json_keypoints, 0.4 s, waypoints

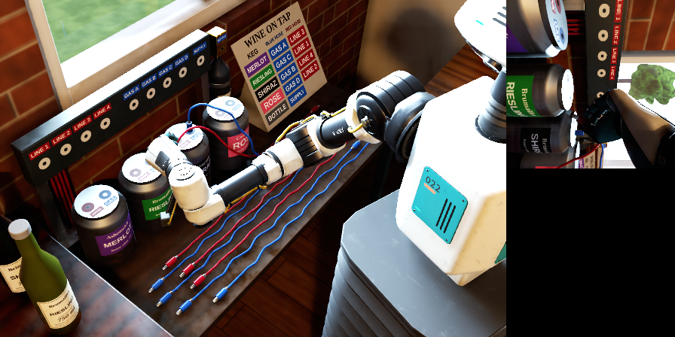R 260 -608 244, -57 -59 -57, 54 -79 28, 8, tips 16 36 125, 23 59 127, 4 58 126, -12 49 120, -28 52 109. Base. Camera 608 303 1187, -38 -58 -72, -85 53 1
{"arm": {"points": [328.2, -536.3, 312.9, 252.7, -596.5, 240.3, 267.9, -618.6, 248.2], "thumb": [15.5, 35.8, 124.6], "index": [23.2, 59.1, 126.8], "middle": [3.5, 58.3, 125.8], "ring": [-11.8, 49.4, 120.5], "little": [-27.8, 52.0, 109.3]}, "base": [0.0, 0.0, 0.000]}

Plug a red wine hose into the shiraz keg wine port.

{"arm": {"points": [317.9, -578.3, 297.0, 229.9, -649.9, 256.4, 242.5, -664.8, 260.4], "thumb": [18.1, 65.6, 111.5], "index": [19.9, 39.2, 118.6], "middle": [4.2, 49.2, 121.6], "ring": [-11.6, 49.7, 120.5]}}
